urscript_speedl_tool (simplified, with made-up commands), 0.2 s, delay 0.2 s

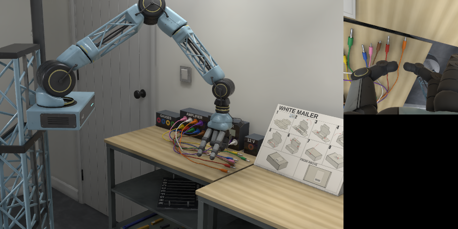R 218 669 1863, -2 100 -2, -57 -3 -82, 12, tips 0 -19 158, 30 123 158, 0 17 160, -30 125 157. Base. Camera 757, 0 26 97, 100 -1 0

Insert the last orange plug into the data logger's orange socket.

speedl(in_tool([0.007, 0.014, 0.003, 0.01, -0.01, 0.06]), a=5)
rq_move(236)
set_thumb([0.000, 0.000, 0.000])
set_index([0.000, 0.000, 0.000])
set_middle([0.000, 0.000, 0.000])
set_ring([0.000, 0.000, 0.000])
set_base([0.000, 0.000, 0.00])
